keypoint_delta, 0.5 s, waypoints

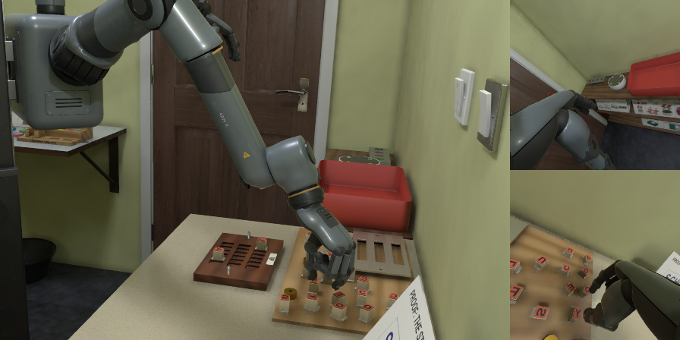R 145 426 858, -13 99 5, 80 13 -59, 15, tips 17 25 124, 25 69 125, 6 44 75, -13 40 66. L -105 92 1686, 0 100 0, -83 0 -55, 96, tips 17 13 122, 29 -106 123, 6 -107 125, -18 -107 121. Camera 506, 1 26 97, 100 -5 0

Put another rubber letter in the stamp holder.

R510509494544507492522497482t500500500i500500500m500500500r500500500 L500500499
